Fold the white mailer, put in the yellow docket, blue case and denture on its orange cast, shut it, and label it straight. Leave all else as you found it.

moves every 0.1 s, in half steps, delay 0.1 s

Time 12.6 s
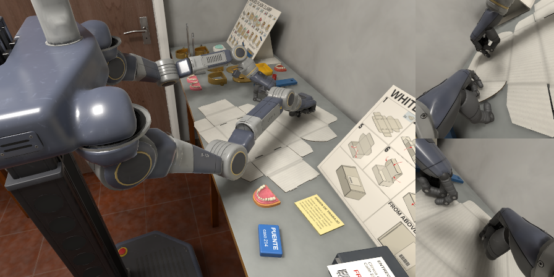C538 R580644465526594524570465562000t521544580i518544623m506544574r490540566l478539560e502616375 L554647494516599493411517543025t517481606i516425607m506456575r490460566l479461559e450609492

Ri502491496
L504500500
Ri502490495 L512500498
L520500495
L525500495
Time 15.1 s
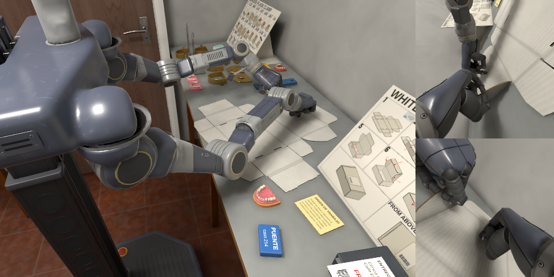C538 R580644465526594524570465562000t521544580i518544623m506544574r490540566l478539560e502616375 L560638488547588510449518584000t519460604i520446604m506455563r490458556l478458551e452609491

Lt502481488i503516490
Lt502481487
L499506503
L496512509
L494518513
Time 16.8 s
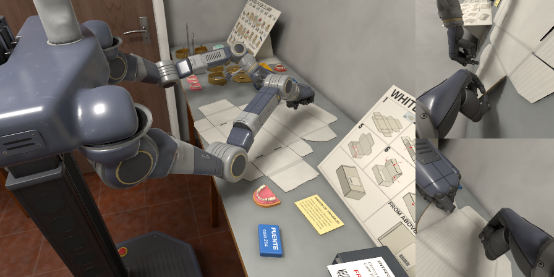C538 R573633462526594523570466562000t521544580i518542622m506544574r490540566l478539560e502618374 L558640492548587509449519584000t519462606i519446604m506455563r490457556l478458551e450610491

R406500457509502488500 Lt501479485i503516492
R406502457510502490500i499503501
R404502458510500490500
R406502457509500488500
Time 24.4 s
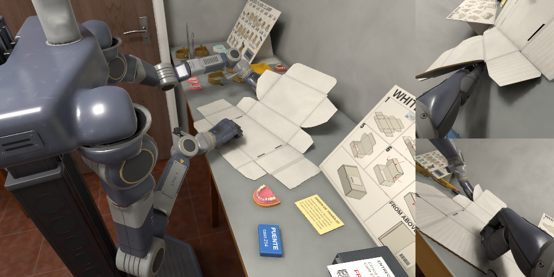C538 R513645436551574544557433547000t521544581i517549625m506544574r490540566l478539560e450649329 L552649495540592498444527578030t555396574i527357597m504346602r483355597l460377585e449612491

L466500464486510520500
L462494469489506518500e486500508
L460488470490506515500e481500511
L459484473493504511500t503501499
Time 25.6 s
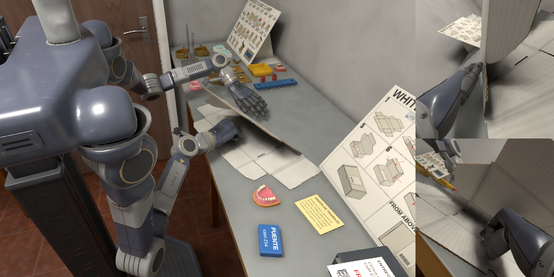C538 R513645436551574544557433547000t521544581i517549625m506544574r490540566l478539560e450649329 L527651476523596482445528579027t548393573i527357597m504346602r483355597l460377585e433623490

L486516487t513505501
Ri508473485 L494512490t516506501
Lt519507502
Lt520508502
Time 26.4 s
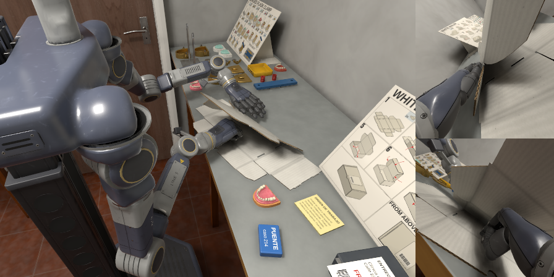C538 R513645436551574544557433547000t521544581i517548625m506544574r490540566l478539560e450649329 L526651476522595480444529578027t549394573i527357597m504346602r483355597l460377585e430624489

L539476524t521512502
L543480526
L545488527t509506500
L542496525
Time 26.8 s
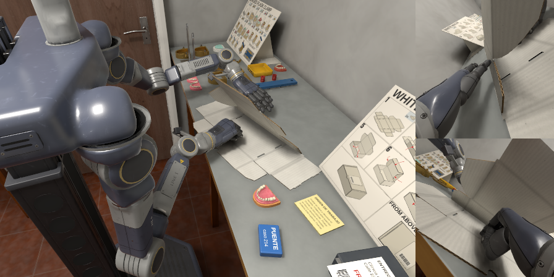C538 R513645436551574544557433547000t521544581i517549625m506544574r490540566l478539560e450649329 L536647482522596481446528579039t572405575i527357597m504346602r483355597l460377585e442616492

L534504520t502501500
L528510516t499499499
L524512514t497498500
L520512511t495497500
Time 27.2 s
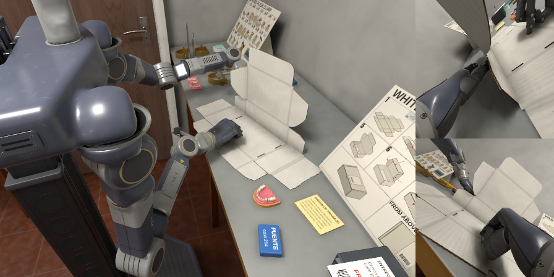C538 R513645436551574544557433547000t521544581i517549625m506544574r490540566l478539560e450649329 L542648486523596482446528579039t572405575i527357597m504346602r483355597l460377585e449611491

Ri507473485 L519514510t492495500
L516512507t490495500
L509504504t489495500
Lt491496499
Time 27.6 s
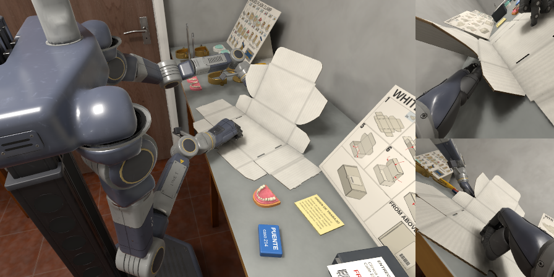C538 R513645436551574544557433547000t521544581i517549625m506544574r490540566l478539560e450649329 L546651488523596482446528580032t560399575i527357597m504346602r483355597l460377585e453609490

hold
hold
L475496533501498502500
L451490567502496503500e469488527
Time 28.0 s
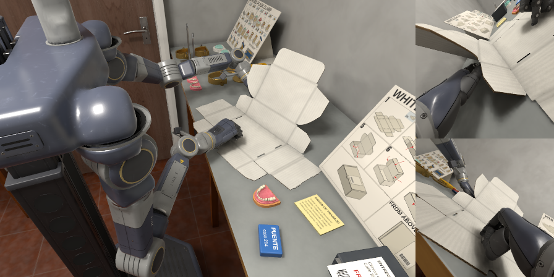C538 R513645436551574544557433547000t521544581i517549625m506544574r490540566l478539560e450649329 L544650490522596482446527579030t555396574i527356597m504346602r483355597l460377585e452609491

L441488582502496503500e466482529
L440490580502496503500e468484525
L435490567502496503500e458492524
L425492550502496503500
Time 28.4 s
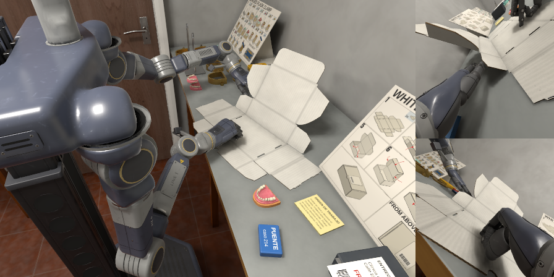C538 R513645436551574544557433547000t521544581i517549625m506544574r490540566l478539560e450649329 L530648507521597484443525578030t555396574i527356597m504346602r483355597l460377585e444606497

L418496514
L417502481
L435502459
L453502451
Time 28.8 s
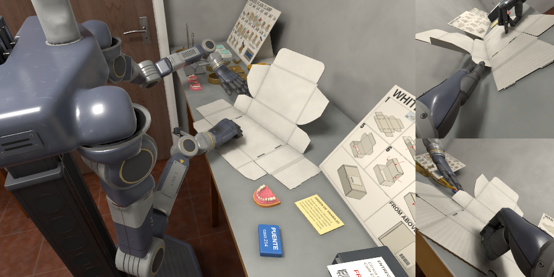C538 R513645436551574544557433547000t521544581i517549625m506544574r490540566l478539560e450649329 L514648507521597486441524577030t555396574i526356597m504346602r483355597l460377585e430613498

L468500444e453532483
L475500440498500501500i501500500e461528483
L480500438
L485500437
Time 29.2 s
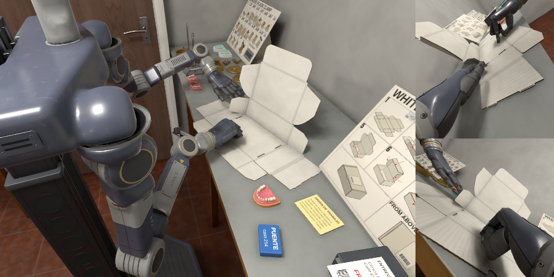C538 R513645436551574544557433547000t521544581i517549625m506544574r490540566l478539560e450649329 L507648495521597485441524577030t555396574i526357597m504346602r483355597l460377585e419621494

L490500439
L497500439
L508500445m502499499
L515500457
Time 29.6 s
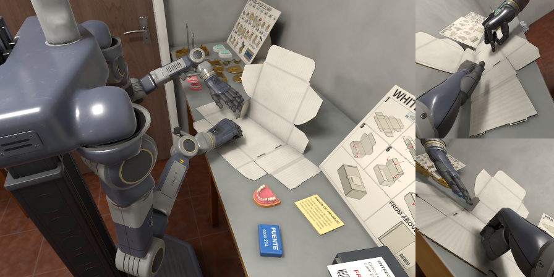C538 R513645436551574544557433547000t521544581i517549625m506544574r490540566l478539560e450649329 L506648481521597485441525577030t555396574i527357597m504347602r483355597l460377585e415628487

L505500493
L491500528e493488511
L490500547m499500500
L498502552
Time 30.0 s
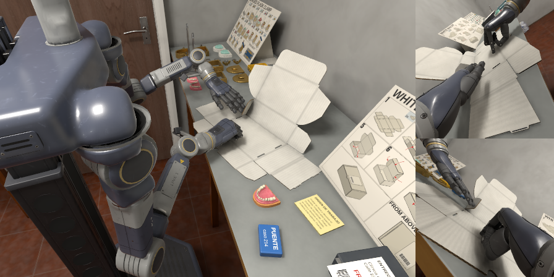C538 R513645436551574544557433547000t521544581i517549625m506544574r490540566l478539560e450649329 L505648484521597485441525577030t555396574i527357597m505346601r483355597l460377585e415626489

L503500554m499501501
L501498555
L494494559
R498542497 L482490557
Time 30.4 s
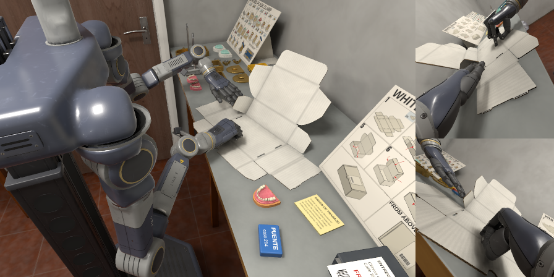C538 R513645436551574544557433547000t521544581i517549625m506544574r490540566l478539560e450649329 L505647495521597484441525577030t555396574i527357597m504347602r483355597l460377585e417623492

R489540509490498510500 L458474536500488500500e465494504
R479536524486494515500 L437458511499478498500e434514485
R466534533484490516500 L427452498498474497500e427524473
R457532538484490516500 L426450499495474496500e434524469
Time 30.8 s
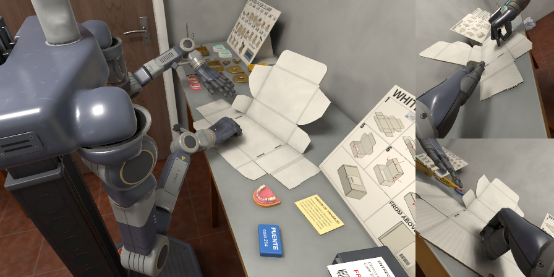C538 R511645439546578541559438552000t521544581i517547624m506544574r490540566l478539560e453650333 L493639501524596487432526569030t555396574i527357597m504347603r483355597l460377585e406624490

R454532533486492515500 L427450501495474496500e440520468
R452532525485492513500 L428450500496474498500e446516466
R449532515486494512500i506477487 L427450498496474498500e451512466
R448532507488496511500i506478488 L432454498496476498500
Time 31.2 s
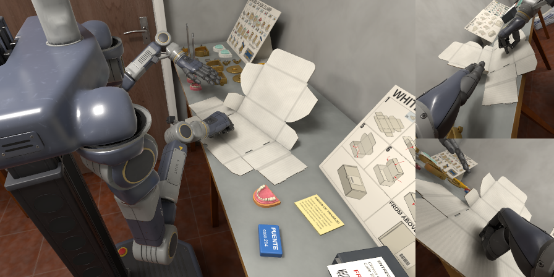C538 R504645444540583538560445557000t521544581i518545623m506544574r490540566l478539560e457650337 L479629501529595490422530555030t555396574i527357597m504347603r483355597l460377585e396627485

R446532503488498511500i506478488 L457472497497486499500
R450526501488498511500
R468492500488494511500 L500500500
R492458498488490511500i506478488
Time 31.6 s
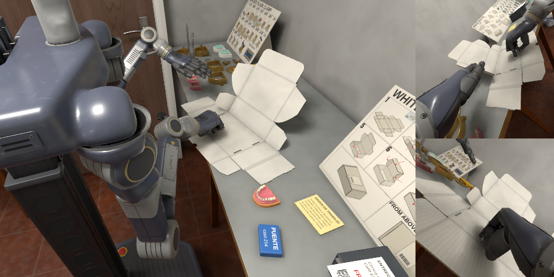C538 R494644444533588533563453562000t521542581i519538621m506544574r490540566l478539560e460649341 L472624501530595491417531547030t555396574i527357597m504347603r483355597l460377585e390628480

R529436495489484509500i503489494
R560438491489478509500i499505502 L498498497
R575448487489474509500i498509504
R575456487491474508500i499508503e566476531
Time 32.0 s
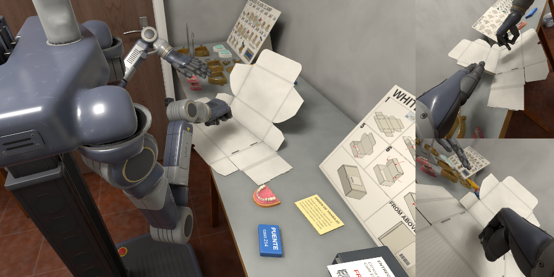C538 R503633443524592530557461572000t521542581i518541622m506544574r490540566l478539560e466648348 L472624501530595491417531547030t555396574i527357597m504347603r483355597l460377585e390628480

R548472491494484506500t500502499i499506502
Ri500502501
hold
Ri500502501
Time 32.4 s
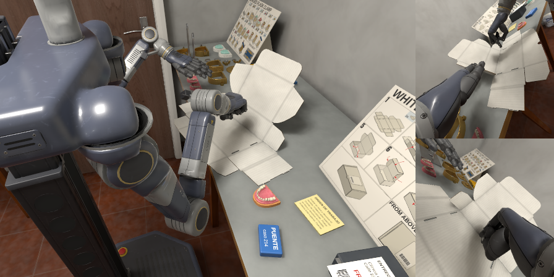C538 R511628442518594528551466579000t521544580i518546624m506544574r490540566l478539560e476644353 L472624501530595491417531547030t555396574i527357597m504347603r483355597l460377585e390628480

hold
Ri499501500
hold
R500500496 L500498496
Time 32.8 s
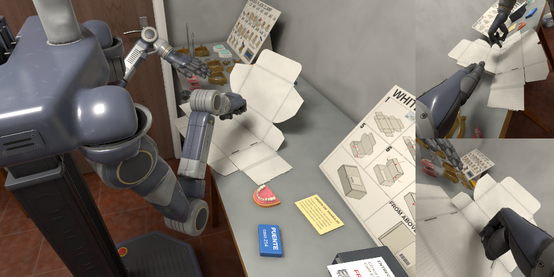C538 R511628442519594529551466579000t521544580i517546624m506544574r490540566l478539560e476644353 L472624501530595491417531547030t555396574i527357597m504347603r483355597l460377585e390628480

hold
hold
hold
B498502501
B493509504
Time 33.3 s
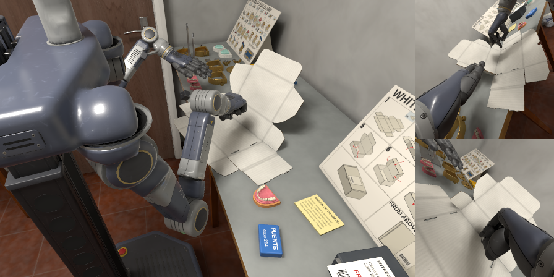C538 R511628442519594529551466579000t521544580i518546624m506544574r490540566l478539560e475644353 L472624501530595491417531547030t555396574i527357597m504347603r483355597l460377585e391628480

B485519508
B476529512
B469537516
B464543519
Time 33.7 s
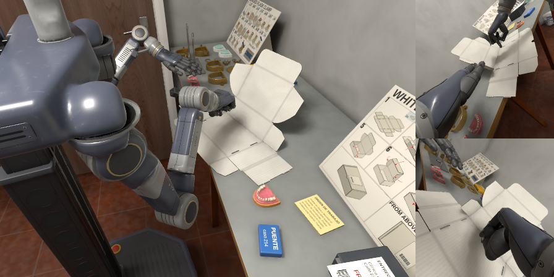C538 R496628452517594529548466581000t521544580i518546624m506544574r490540566l478539560e463644362 L454624510530595492416531544030t555396574i527357597m504347603r483355597l460377585e373628487

B461546521
B460548521
B461547521
B463545520
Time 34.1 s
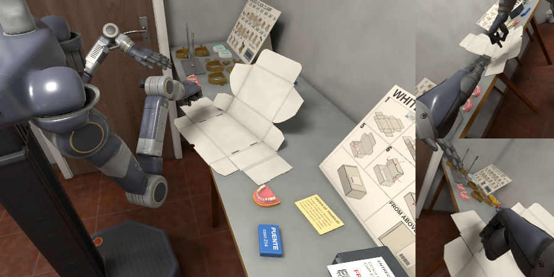C538 R470628469516594530544466583000t521544580i518546624m506544574r490540566l478539560e446644375 L426624524531595493414531539030t555396574i527357597m504347603r483355597l460377585e351628494

B466540518
B472534515
B479526511
B487517507
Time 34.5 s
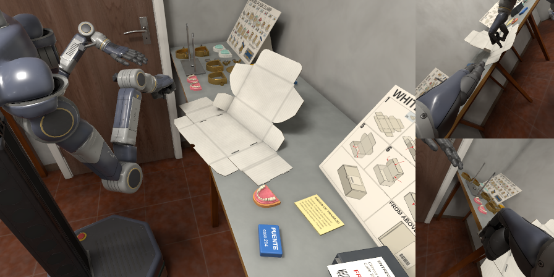C538 R446628482515594531539466585000t521544580i518546624m506544574r490540566l478539560e426644387 L399624535532595495412531535030t555396574i527357597m504347603r483355597l460377585e324628502

B494507503
hold
hold
hold
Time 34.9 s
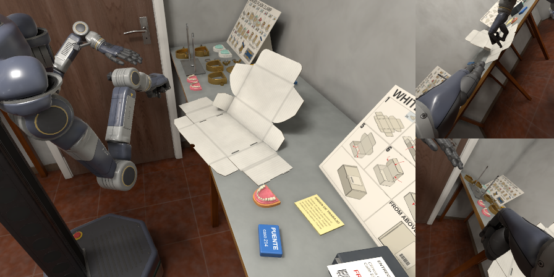C538 R443628484514594531539466586000t521544580i518546624m506544574r490540566l478539560e421644390 L395624536531595495411531534030t555396574i527357597m504347603r483355597l460377585e318628504

hold
hold
hold
hold
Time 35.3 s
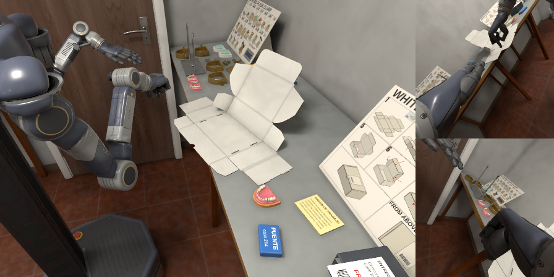C538 R443628484514594531538466586000t521544580i518546624m506544574r490540566l478539560e421644390 L395624537531595495411531534030t555396574i527357597m504347603r483355597l460377585e318628504

hold
Lt503501501i499501502m500501501
Lt519518512i496509510m499521516r500509509l500501502
Lt521547530i492523520m499568521r502545523l502519514
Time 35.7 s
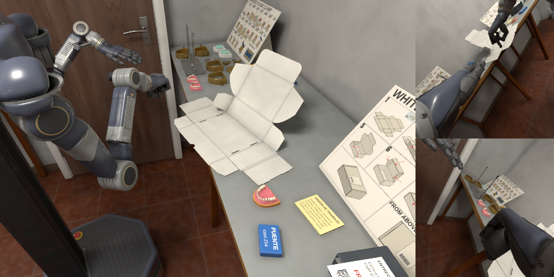C538 R443628484514594531539466586000t521544580i518546624m506544574r490540566l478539560e421644390 L395624536531595495411531534030t558398575i526357598m504349604r483355598l460377585e318628504

Lt499575544i491527520m501599489r505589506l511562515
Lt456588539i493528516m503578458r507589461l517578484
Lt445569520i496517508m502536453r505553451l513556459
Lt460540503l511519465
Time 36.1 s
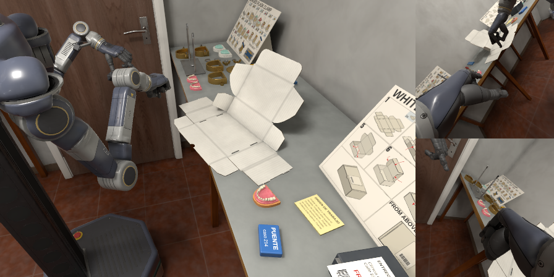C538 R443628484514594531539466586000t521544580i518546624m506544574r490540566l478539560e421644390 L395624536531595495411531534057t537495626i516392623m506455582r490459579l475460577e318628504

Lt484518497r500502492l504500485
Lt490507498r500500494l502500495
R519500485498496501500 L513500479t493500500i500501501l501500497
R554500462496488500500 L537504444499498498500r500500498
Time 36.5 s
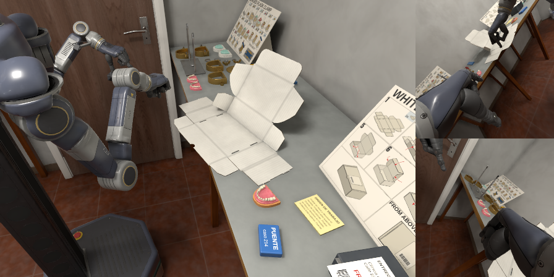C538 R443629484514594531538466586000t521544580i518546624m506544574r490540566l478539560e421644390 L395624536531595495411531534071t517512623i515395624m506457574r490461568l479461561e318628504

R580502447494482501500 L555506420499496498500r500499499l500500499
R590502439494482501500 L560506412499496498500t500492502i500508502m500500499r500499498l500500499e523530471
R588502440494482501500 L559506413499496498500t500496501i500504501m500500499r500499499e522526474
R586500444494480501500 L557506414t500495501i500507501r500500499e526526473
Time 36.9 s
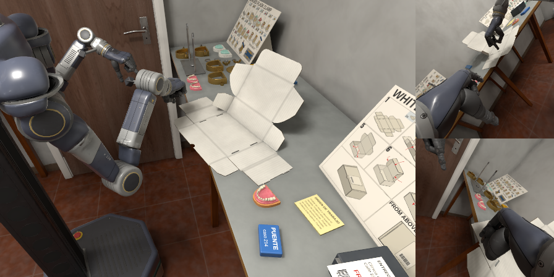C538 R461629473510596528528470591000t521544580i518546624m506544574r490540566l478539560e425644387 L407626520532595495411532532063t515506625i515401625m506456574r490460566l479461559e322634498

R586502444494480501500 L557506414498498497500t500499500i500502500m500500501e532524475
R589502442494482501500 L559506413496496498500t500494501i500507501m500500501e532524475
R589502442494482501500 L559506413t500483502i500517502m500500497r500500498l500500498e534522478
R586502441493482500500 L559506413499496498500t500499499i500500499m500499500r500500501l500500501e534518483
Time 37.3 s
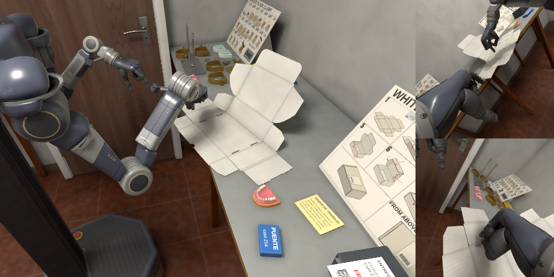C538 R480630461505597524514475596000t521544580i518546624m506544574r490540566l478539560e434640385 L421628501533594494410533529054t515501626i515408626m506457574r490460566l479461559e328640493

R586502441493482500500 L557506414498496497500t500504498i500497498m500500501r500500501l500500501e536516486
R586502444494482501500 L555506415t500506498e538514490
R586502444494482501500 L557506414498498497500t500499499i500501498e542510497
R587502443493482500500 L557506414498496497500t500496499i500502499e545506502
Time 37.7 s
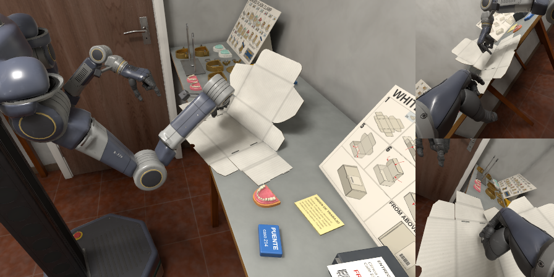C538 R499631448501598520500480598000t521544580i518546624m506544574r490540566l478539560e447633384 L434629483535594494410535526052t515500624i515409625m506456574r490460566l478461559e337643490

R584506445493482500500 L558506416499496498500t500495497i500504496
R579516448493484500500 L558508416499496498500t500492498i500506499m500500499
R559534462494488501500 L558508416498496497500t501485501i501514498m500500497r500499498l501500498
R528558480 L558508416498496497500t500500499i500501494m500500501r500499500l501500500
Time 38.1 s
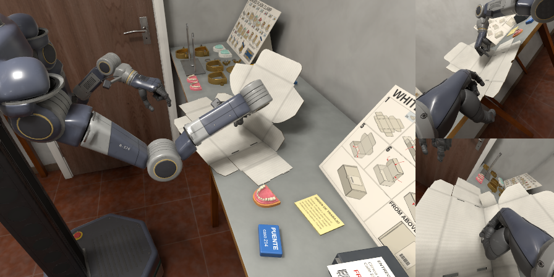C538 R517634437498599515487485598000t521544580i518546624m506544574r490540566l478539560e460621381 L447631464536593494410536523041t515492622i515416622m506456574r490460566l478461559e348643493

R505566493499498498500 L556506417t500502493i500499492m500500501
R497556499 L556506417498496497500i499496493r500500501l500500501
R498544501 L559506418t500499491i500502493e584480498
R497554499i500502501 L559508418498496497500t500496492e586476492
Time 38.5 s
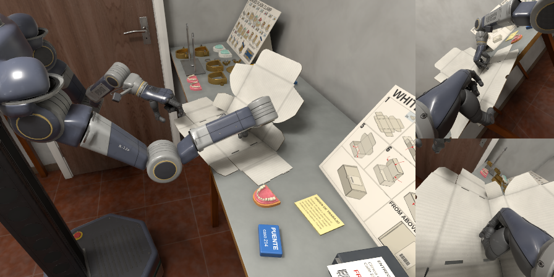C538 R519644436498599515485485598000t521543580i518544623m506544574r490540566l478539560e460621380 L460632446537593493410538521038t515490616i515418614m506456574r490459566l479461559e365641494

R499562498 L564510419t500495492i501504495e585476484
R498564497 L567512420499496498500t500495498i500502500e584476473
Ri499505502 L570514421499494498500t500491500i501508498m500500498r500500498l500500498e577474465
Ri499506502 L568516422496494498500t500497498i500502499m500500501r500501500l500501500e570474457
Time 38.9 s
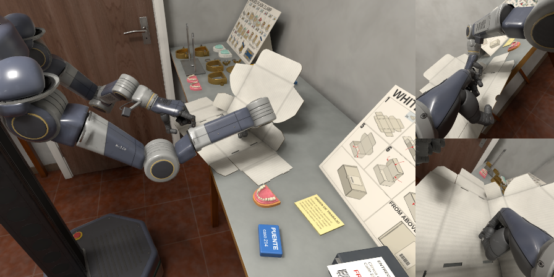C538 R519644437500599517485483597000t521543581i519541622m506544574r490540566l478539560e460621380 L474634425539592494410540517028t516483610i516424609m506456574r490459566l479461559e388634488

R507506500500500500500i498508503 L491500521501502502500t500499500i500501499m500500501l500501500e481508511
Ri498509503 Lt501490495i501510496m500500498r500500498l500500499e451520531
Ri498507502 Lt502481493i503518492r500500497l501500497
Lt502480491i503518491m500500497r500500497l501499497
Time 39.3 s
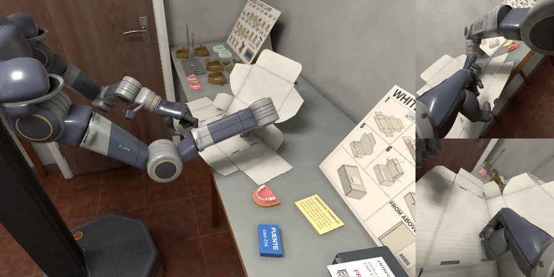C538 R521644437499599517485483597000t521544580i518544623m506544574r490540566l478539560e460621380 L473635427539592493410539519016t516475606i517432606m506456573r490460564l478461558e386635489

Ri498510503 Lt502488495i502509496m500500497r500500497l501499497
R496506500i498510503 Lt501496500i500502502m500500497r500500497
R496504500i498508502 Lt500500502i499499504m500500497r500500497l500500498
R496502500i498508502 Lt500501501i499499502m500500497r500500497l500500498
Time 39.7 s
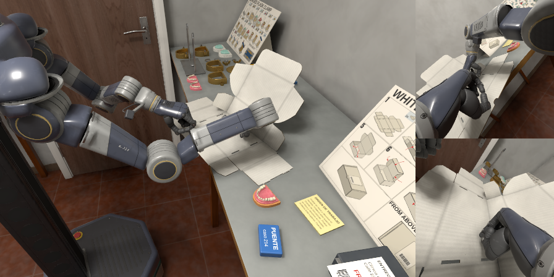C538 R521644436500599517485483597000t521544580i518546624m506544574r490540566l478539560e460621380 L473634427539592494410539519000t518459601i520444602m506456569r490460561l479460555e386635489

R496500500i498509502 Li500500499m500500497l500499498
Lt499513504i498489505m500500506r500500505l500501504
Ri498509503 Lt498519505i497482505r500500505
Lr500500504
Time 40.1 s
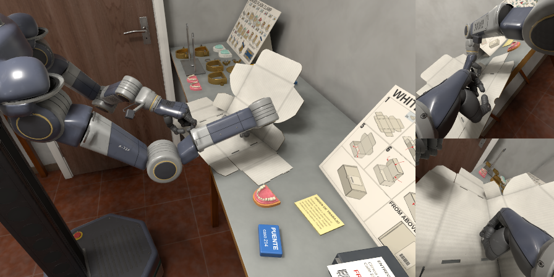C538 R521644436500599517485483597000t521544580i517548625m506544574r490540566l478539560e460621380 L473634428538592494410539518005t518467604i518437606m506457570r490461562l479461555e386635489

Lt499510502m500500503r500500502l500500502
Ri499506501 Lt500504500r500500502l500500502
hold
R497510502i499503501 Lr500499501
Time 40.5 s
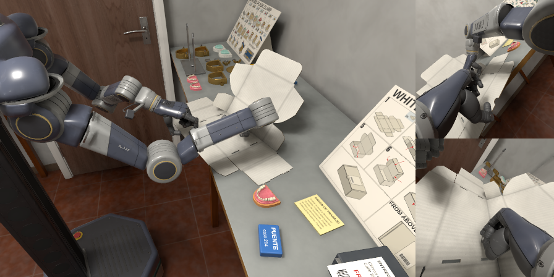C538 R521644436500599517485483597000t521544580i517552625m506544574r490540566l478539560e460621380 L473634428538592494410539518024t517480607i516426607m506457574r490461565l478461559e386635489

R497520502 L499502498
R497528502i499502501 L517512477498498497500
R497536502 L538524453497496495500
R496538500i499503501 L545534446496496493500
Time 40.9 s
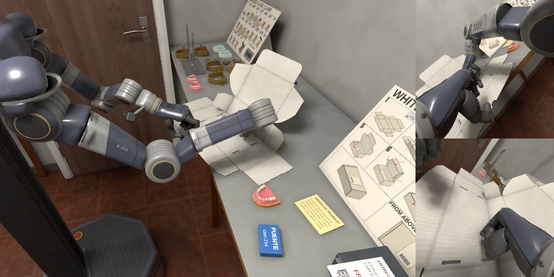C538 R521644436501598519485482597000t521544580i517549625m506544574r490540566l478539560e459621380 L477637422540591493410541517024t517480606i516426607m506457575r490460566l478461559e388634486

R497538499i499502501 L544540452496496493500
L530548471
L518550495e493508495
Ri500502501 L517540509e493504504
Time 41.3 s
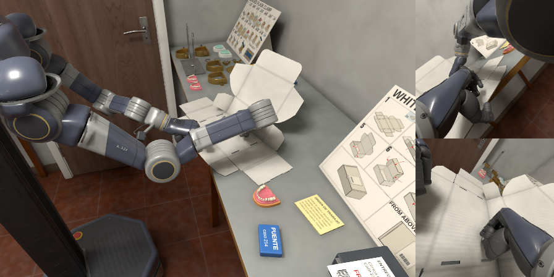C538 R521644436501598519485481597000t521544580i517549625m506544574r490540566l478539560e460621380 L483647416543590493411544515024t517480606i516426607m506457575r490460566l478461559e390635482

Ri500501501 L521524513
L527510515
R496538498 L530500515
Ri499503501 L519486510499498503500
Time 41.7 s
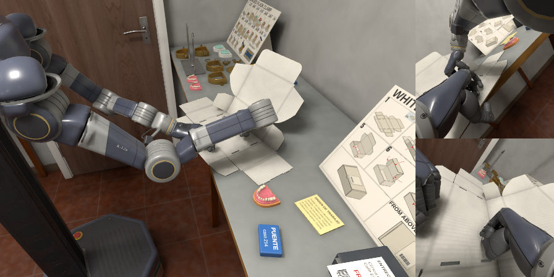C538 R521644437501598519485481597000t521544580i517549625m506544574r490540566l478539560e460621380 L488650418543590493411544514024t517480606i516426607m506457575r490460566l478461559e390635482

Ri499504501 L509472504499496503500
Ri499503501 L511462503501488506500
Ri499502501 L516456504502478511500
Ri499503501 L519452510501472509500
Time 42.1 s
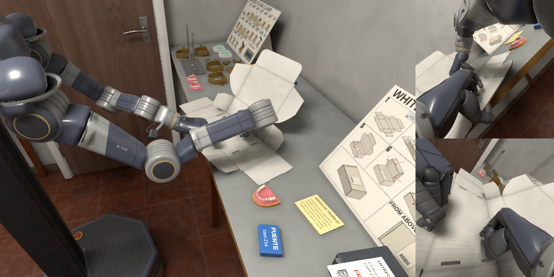C538 R521644437501598519485481597000t521544580i517548625m506544574r490540566l478539560e460621380 L490643420539592497408539506026t517482607i516426607m506457575r490460566l478461559e397630480

Ri499502501 L522454518500470504500
L526460525501466502500t499498498
L528464532501464502500e536468479
Ri500501500 L526476541501464502500t499497498e529472486
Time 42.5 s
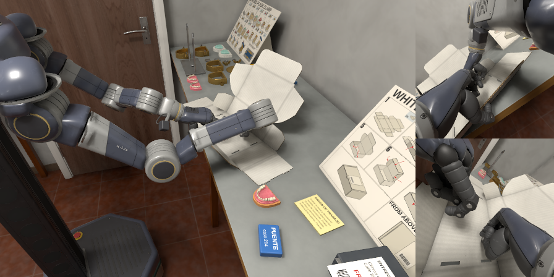C538 R521644437501598519485481597000t521544580i517549625m506544574r490540566l478539560e460621380 L495635425537593506409537484026t517482607i516426607m506457575r490460566l478461559e405624475

L523490549499466503500t499497498
Ri499502501 L519500558499468505500
Ri499504501 L514506565499470505500t498498498
Ri499503501 L510508570499472505500
